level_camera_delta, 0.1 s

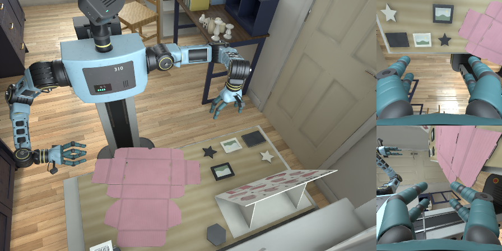R -405 936 576, 92 25 30, -23 97 -11, 40, tips 19 -28 131, 19 28 131, -19 28 131, -19 -28 131. L 221 730 694, 0 100 0, -93 0 -36, 104, tips 19 60 131, 19 -60 131, -19 -60 131, -19 60 131. Base. Camera 1051, 6 77 63, 100 -8 0

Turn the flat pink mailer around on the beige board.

R457525528498486513501t500500500i500500500m500500500r500500500 L500500500500500500501t500500500i500499500m500499500r500501500 B500500500
